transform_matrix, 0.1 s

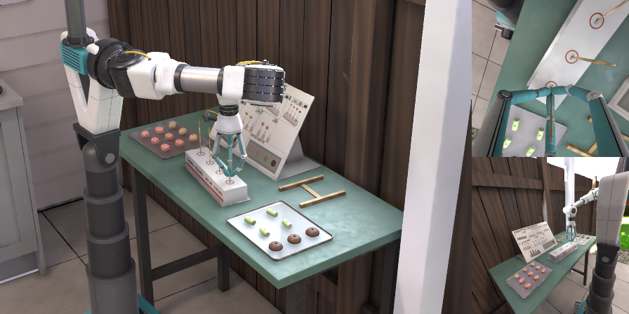R 319 -244 91, -1 0 -100, 99 -16 -1, 2, tips 0 -6 199, 7 4 200, -6 4 199. Base. Camera -902 -1849 1156, 55 71 -45, 79 -62 -1
matrix: 0.161 0.987 -0.005 0.319 0.987 -0.161 0.001 -0.244 0.000 -0.005 -1.000 0.091; gripper: 0.002; thumb: 0.000 -0.006 0.199; index: 0.007 0.004 0.200; middle: -0.006 0.004 0.199
base: 0.000 0.000 0.000

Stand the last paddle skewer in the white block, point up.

matrix: 0.161 0.987 -0.005 0.319 0.987 -0.161 0.002 -0.244 0.001 -0.005 -1.000 0.091; gripper: 0.006; thumb: 0.000 -0.009 0.199; index: 0.009 0.005 0.200; middle: -0.008 0.005 0.200
